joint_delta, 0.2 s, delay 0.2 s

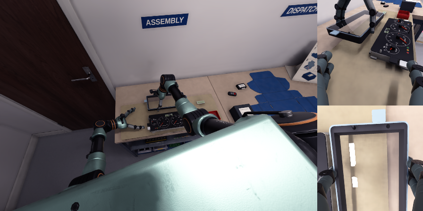R joints 26 0 56 16 -80 8, 564 -175 63, 5 27 -96, 98 -19 0, 114, tips 0 -65 146, 12 66 148, -12 66 147. L joints 11 -4 57 66 -71 -16, 479 -5 78, 15 -89 -42, -99 -16 0, 126, tips 0 75 145, 12 -74 147, -12 -74 147. Torso joints 933. Base. Head -20 60. Camera 118 -24 828, 47 -17 -87, -34 -94 0

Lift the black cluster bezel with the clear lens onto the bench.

R524498402500574481486t500535501i500472503m500470503 L501500499501500499500t500500500 B500500500 E500500
